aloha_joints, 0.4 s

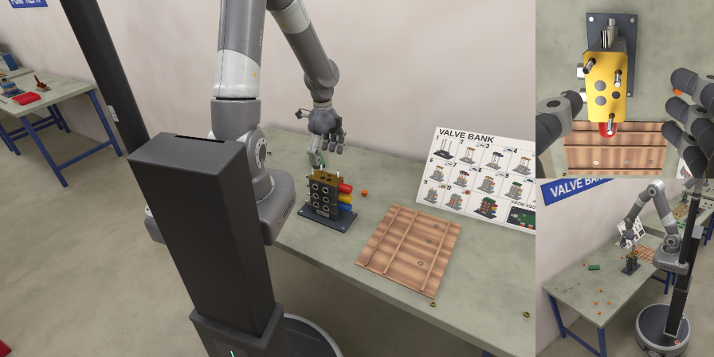R joints -3 20 -16 130 1 35 -15, 457 -84 256, 2 -1 -100, 97 -24 2, 83, tips 0 -54 176, 30 52 178, 0 52 178, -30 52 178. Torso joints 938. Base. Camera -457 -360 860, 71 40 -59, 41 -90 -12
[-0.051, 0.351, -0.278, 2.265, 0.019, 0.610, -0.270, 0.54, 0.000, -0.054, 0.176, 0.030, 0.052, 0.178, 0.000, 0.052, 0.178, -0.030, 0.052, 0.178, 0.938, 0.000, 0.000, 0.000]

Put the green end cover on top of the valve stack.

[-0.171, 0.549, -0.298, 1.988, 0.048, 0.726, 0.007, 0.56, 0.000, -0.056, 0.176, 0.030, 0.053, 0.178, 0.000, 0.053, 0.178, -0.030, 0.053, 0.178, 0.938, 0.000, 0.000, 0.000]
